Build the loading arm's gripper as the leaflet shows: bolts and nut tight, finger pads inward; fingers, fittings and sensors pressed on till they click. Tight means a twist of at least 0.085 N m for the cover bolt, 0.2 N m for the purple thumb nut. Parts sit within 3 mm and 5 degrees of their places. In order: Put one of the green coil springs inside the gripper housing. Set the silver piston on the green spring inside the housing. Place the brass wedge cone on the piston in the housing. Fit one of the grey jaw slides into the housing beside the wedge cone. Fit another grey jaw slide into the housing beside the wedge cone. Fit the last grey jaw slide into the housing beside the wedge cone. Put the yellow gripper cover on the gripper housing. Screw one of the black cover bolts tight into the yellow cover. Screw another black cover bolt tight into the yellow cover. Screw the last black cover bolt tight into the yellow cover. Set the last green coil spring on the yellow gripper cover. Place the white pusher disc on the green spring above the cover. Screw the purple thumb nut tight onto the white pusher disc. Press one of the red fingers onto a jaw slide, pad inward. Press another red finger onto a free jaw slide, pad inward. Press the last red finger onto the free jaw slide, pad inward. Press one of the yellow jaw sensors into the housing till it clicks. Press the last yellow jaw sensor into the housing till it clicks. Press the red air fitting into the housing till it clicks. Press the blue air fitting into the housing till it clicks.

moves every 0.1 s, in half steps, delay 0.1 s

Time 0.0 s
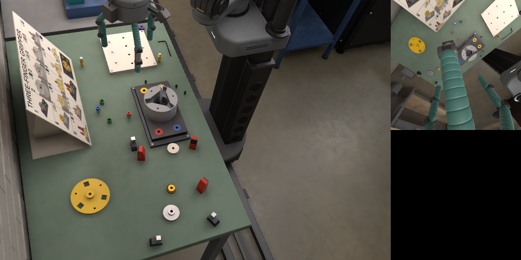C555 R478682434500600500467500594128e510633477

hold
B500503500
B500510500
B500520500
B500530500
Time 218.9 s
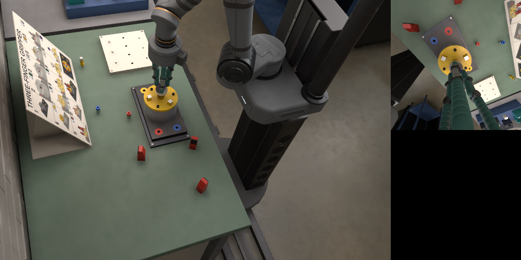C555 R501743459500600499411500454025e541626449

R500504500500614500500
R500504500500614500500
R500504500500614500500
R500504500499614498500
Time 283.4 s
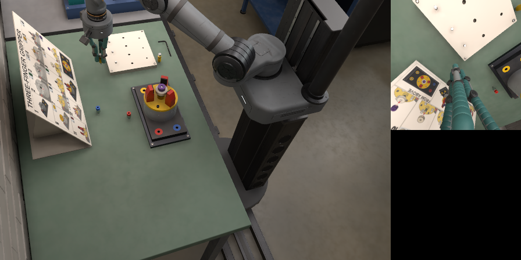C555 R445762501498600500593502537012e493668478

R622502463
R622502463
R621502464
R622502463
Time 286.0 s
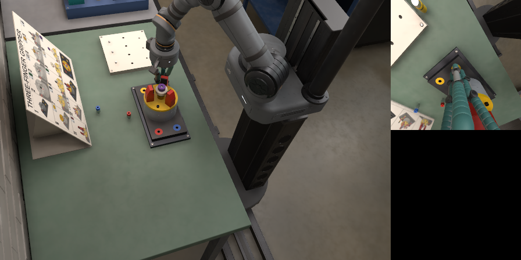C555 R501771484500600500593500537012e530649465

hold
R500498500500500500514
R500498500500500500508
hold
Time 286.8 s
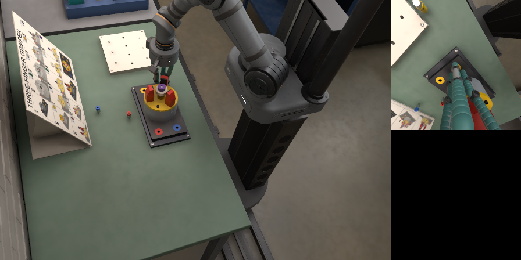C555 R501769484500600500593500537021e530649465

R498430513e529466487
R495440538500500500509
R490472576
R489500608
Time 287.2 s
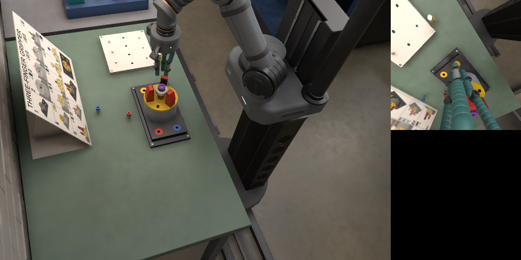C555 R500756489499600500593500538023e535643463

R487514628
R488520622
R490522610
R492524580
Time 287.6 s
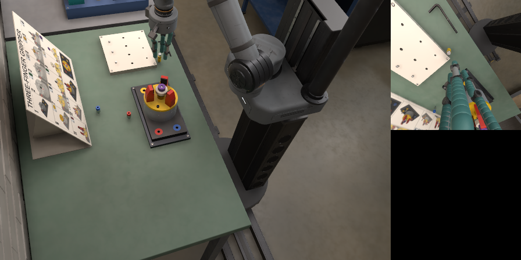C555 R498759515500600499593500538030e529648479

R496530543
R497528514
R498514501
R500504500
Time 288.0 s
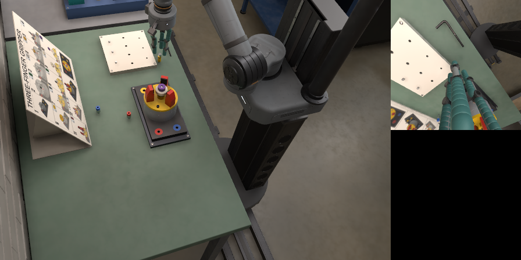C555 R497765524500600499593500538030e525654488

hold
hold
hold
R499500498500502500489
hold
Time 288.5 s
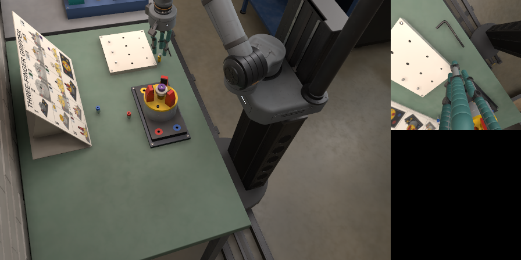C555 R497765524500600500593500537030e525654488

hold
R500502500
R500520500
R500538500e497526507
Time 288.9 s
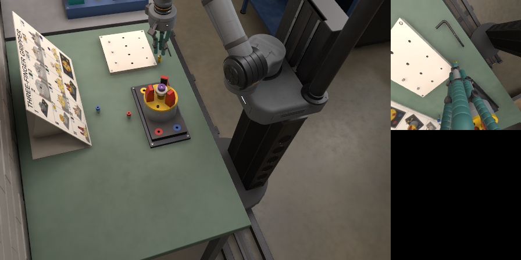C555 R497765524500600500593500537019e525654488

R500546500
R500540500
R500526500
R498510501500500500489
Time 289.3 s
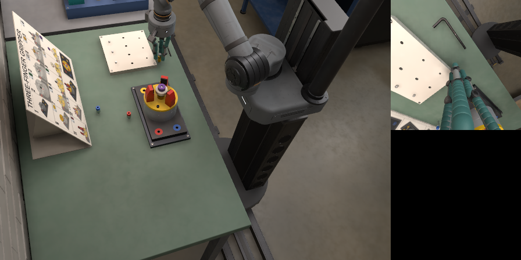C555 R497775524500600500593500537019e523661490

hold
hold
hold
hold
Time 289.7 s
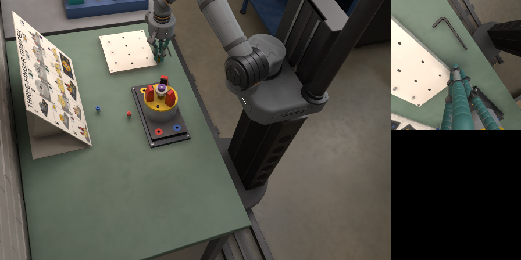C555 R497775524500600500593500537013e523661490

hold
R500496500
R500482500
R499464494
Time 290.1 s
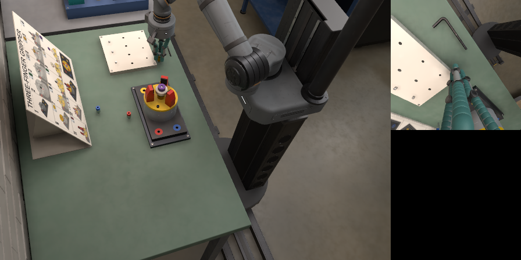C555 R497774524500600500593500537013e523660490

R495444473
R488436446
R477456413
R470482385
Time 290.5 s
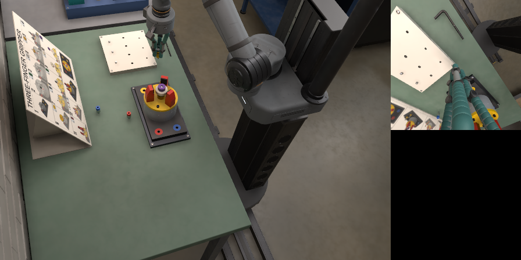C555 R495763516500600500593500537013e525653483

R467498373
R467502373
R472504386
R478506406e503508447
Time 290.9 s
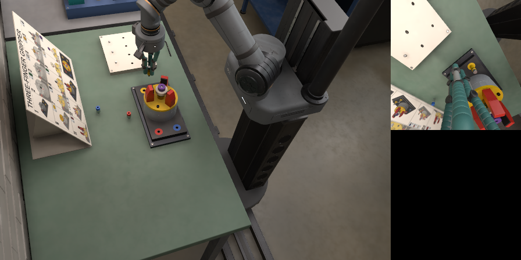C555 R487762486501600501593499537013e524649464

R486514443e500510469
R494522475
R497518495
R498508501
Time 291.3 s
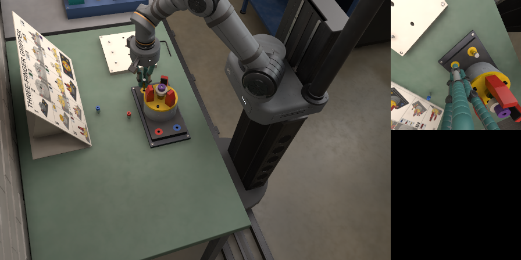C555 R485765478500600500593500537013e523651460

hold
R500500500
hold
hold
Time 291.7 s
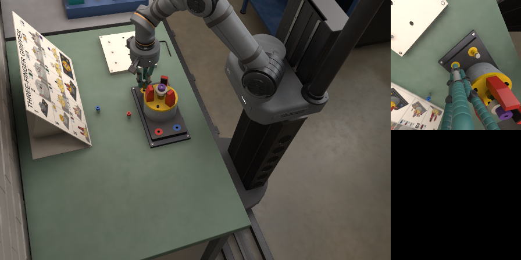C555 R485766478500600500593500537013e523652460

R500506500
R500512500
R500516500
R500518500
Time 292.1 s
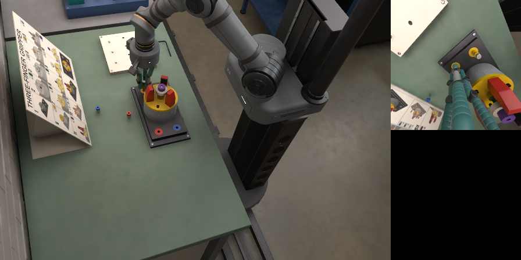C555 R485768478500600500593500537013e522653460

R502518499
R500518500
hold
hold
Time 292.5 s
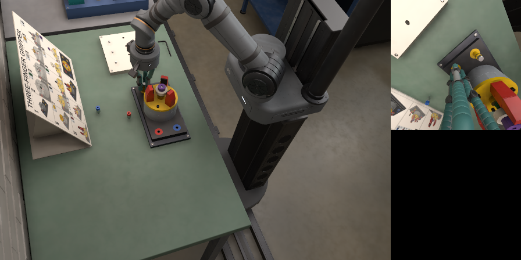C555 R485770479500600500593500537013e521654461

R500502500500500500500
R500498500
hold
hold
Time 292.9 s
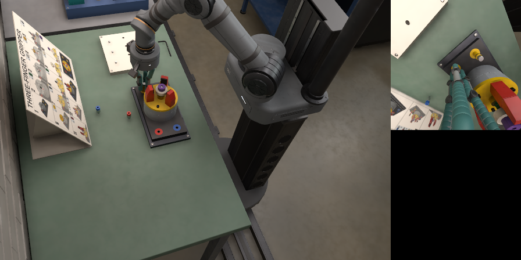C555 R485770479500600500593500537013e521654461

R500498500500500500514
R500498500500500500508
hold
hold
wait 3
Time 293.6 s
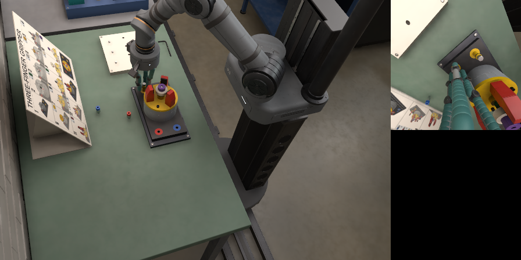C555 R485770479500600500593500537021e522654461

hold
R500490500
R500472500
R499444498
R499414498
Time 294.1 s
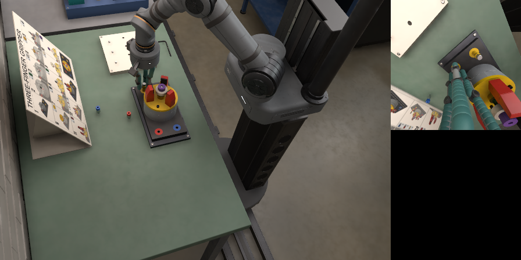C555 R485767479500600500593500537021e523652460

R498390492
R492382479
R480396449499500498511
R467424415
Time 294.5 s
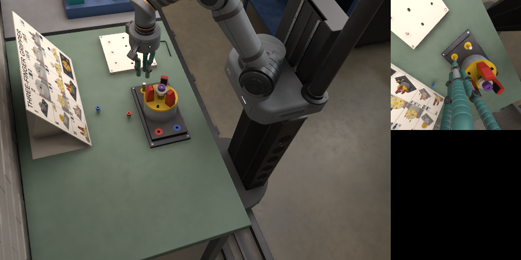C555 R484745476499600500593501537021e530641455

R460464396
R459504394e481520453
R469550418e472538466
R481592450
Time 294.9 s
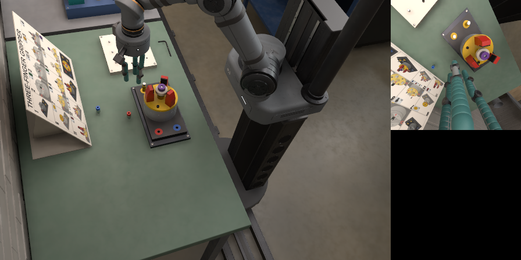C555 R476736457500600500593500537032e529640445

R492618479
R497624495
R500606500
R503574501
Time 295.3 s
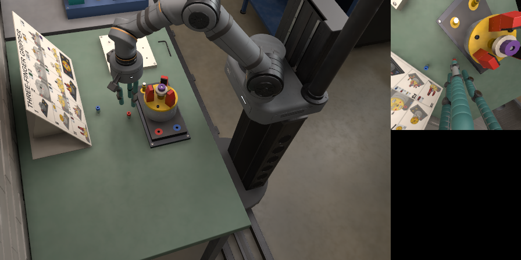C555 R473758450501600500593499537032e520651443

R502542499
R500518500
hold
hold
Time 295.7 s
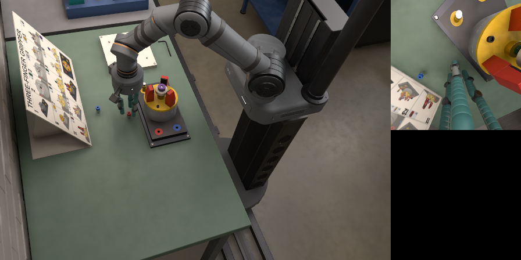C555 R473769450500600500593500537032e517657444

hold
hold
R500512500
R500524500
R500530500
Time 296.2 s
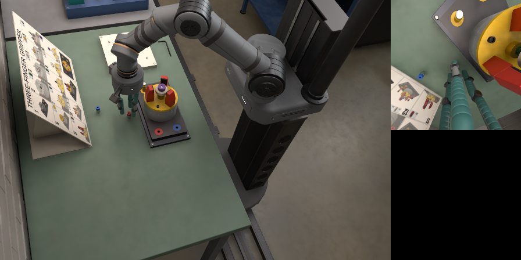C555 R473771450500600500593500537032e516658444

R500526500
R500516500
R500506500501500502476
hold
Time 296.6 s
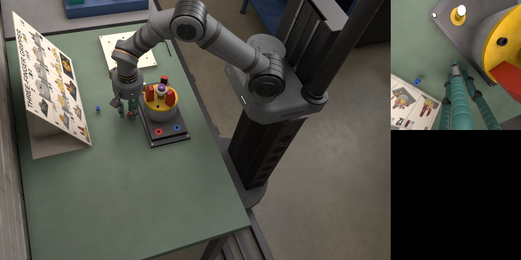C555 R473775450500600500593500537032e515661444

hold
hold
hold
hold
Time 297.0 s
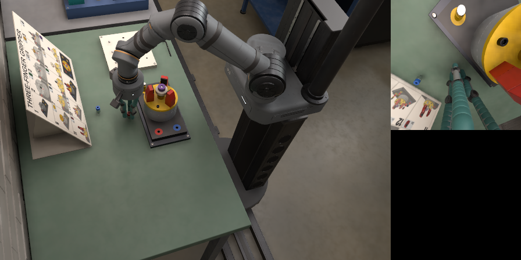C555 R473775450500600500593500537015e515661444

R500498500
R500484500
R500464500
R500430500
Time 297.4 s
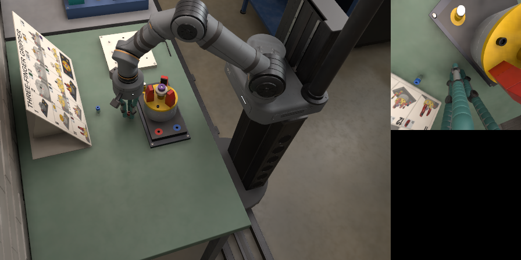C555 R473774450499600500593500537015e516660444

R500402500
R509388495e544444492
R522386486
R551404469
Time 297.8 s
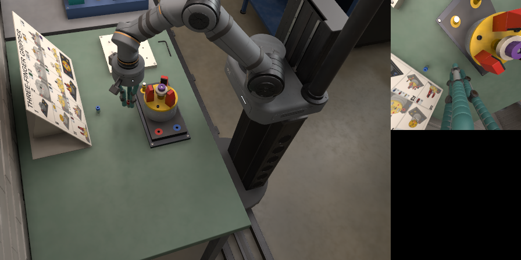C555 R474755450499600500593501537015e523649443

R577432453
R594466443
R599496439
R580540451
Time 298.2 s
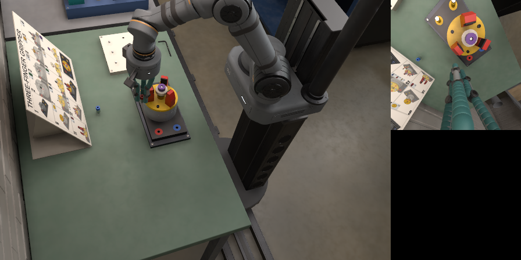C555 R488740441498600500593501537015e541638437

R555576467
R527598483
R510602496
R503576501
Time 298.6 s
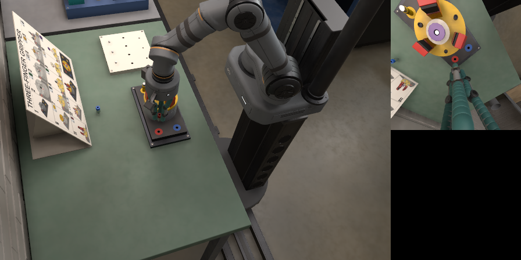C555 R501754433500600501593500537015e544640434

R502548499e484530500
R500520500
R500506500
hold
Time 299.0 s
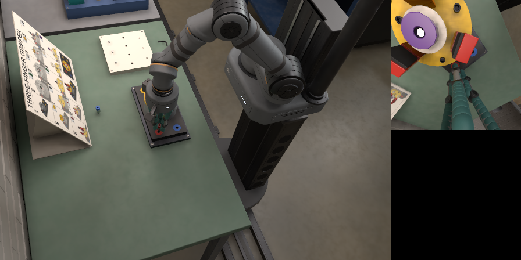C555 R501766433500600500593500537015e538647434

hold
hold
R500504500
R497512499
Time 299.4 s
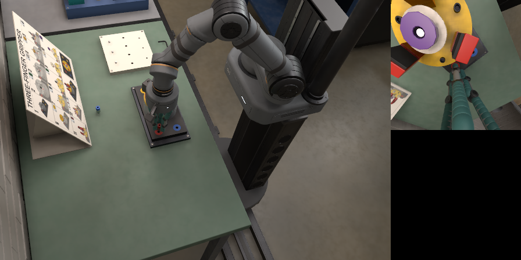C555 R501766433500600500593500537015e538647434

R497516499
R500518500
R500518500
R500518500
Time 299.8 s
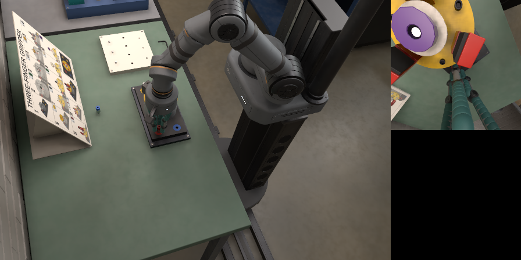C555 R501769433500600500593500537015e537649434

hold
hold
R500502500
R500498500
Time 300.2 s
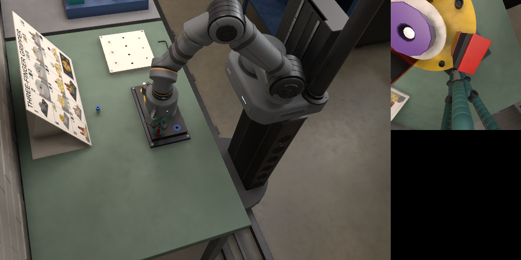C555 R501771433500600500593500537014e536650434

hold
R500496500
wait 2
R500496500500500500514
R500496500500500500507
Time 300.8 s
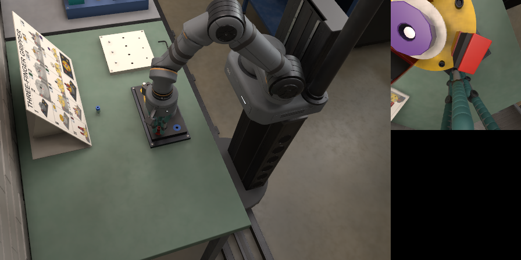C555 R501771433500600500593500537015e536649434

R500498500
hold
R500492500
R500478500
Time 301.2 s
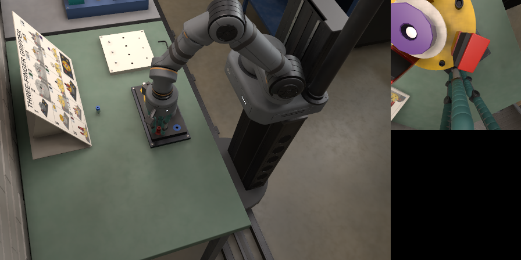C555 R501770433500600500593500537022e537649434

R500452500
R500422500
R492406502
R476408507
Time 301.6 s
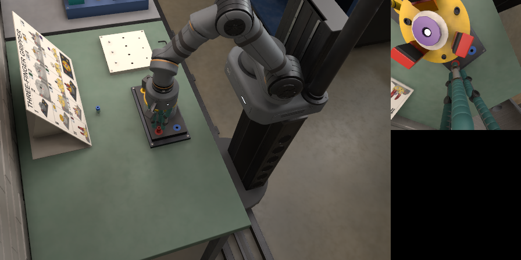C555 R501760433499600500593501537022e541643434

R449434517499500498510
R423472528
R403506536
R393526540
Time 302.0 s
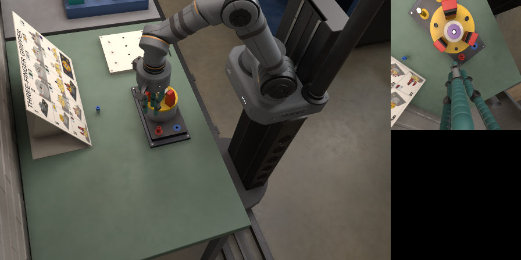C555 R491745436499600500593501537028e540639436

R390534542e404558523
R391536541
R393536540
R391538541
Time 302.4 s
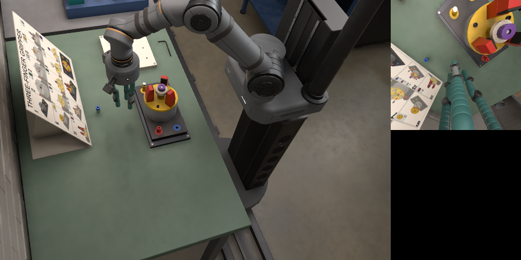C555 R468751445501600500593499537032e519650440

R401546537
R426560529
R452562518
R478550506
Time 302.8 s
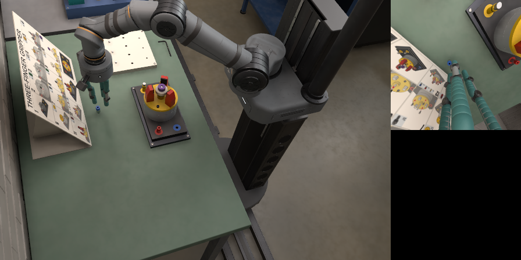C555 R448762453502600500593499537032e500663447

R494530501
R500514500
hold
hold
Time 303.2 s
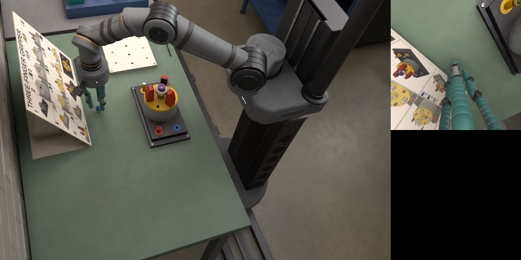C555 R445769454500600500593500537032e497668448

hold
hold
R499512498
R497524499
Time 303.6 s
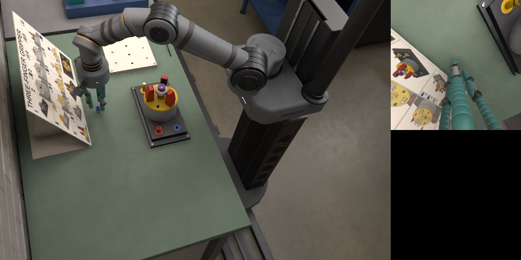C555 R445769454500600500593500537032e497668448

R497530499
R497526499
R502516499
R500506500500500500476
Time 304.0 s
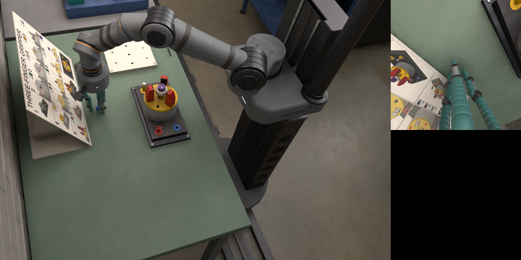C555 R445775454500600500593500537032e496672448

hold
hold
hold
hold
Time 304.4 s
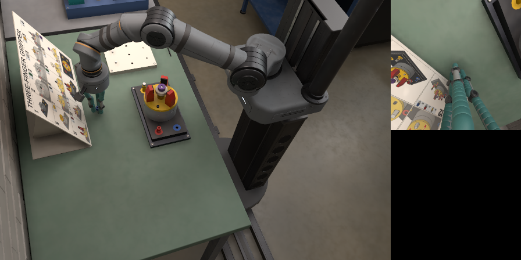C555 R445775454500600500593500537015e496672448

hold
R500496500
R500482500
R500460500
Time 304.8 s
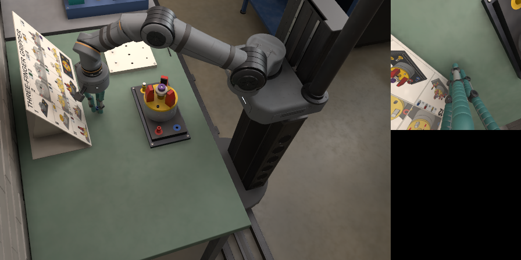C555 R445775454500600500593500537015e496672448

R500424500
R502394499
R515380498
R535384492
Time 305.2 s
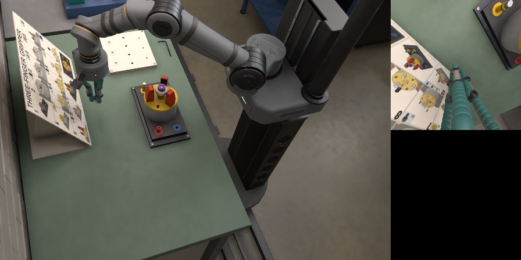C555 R445757454499600500593501537015e499663447

R571408485e574436483
R604436479
R624460473
R630472475
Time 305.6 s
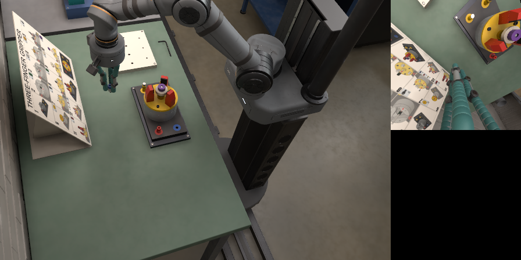C555 R462739450498600499593502537015e515648444

R628480476
R630480475
R631480473
R631482473
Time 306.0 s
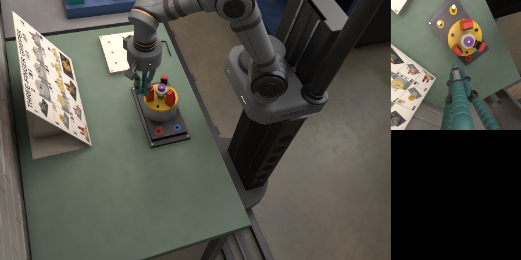C555 R490734444498600499593502537015e540636439

R624500476
R607526479
R573568486
R538602493
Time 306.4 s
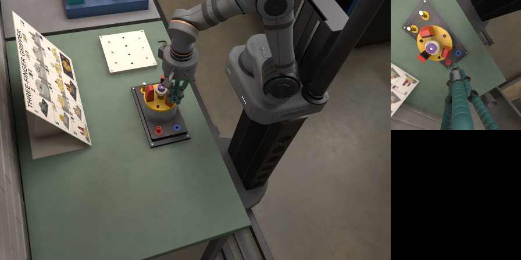C555 R514737439499600500593501537015e561629437

R515618498e439544504
R503614498
R502586499
R500554500
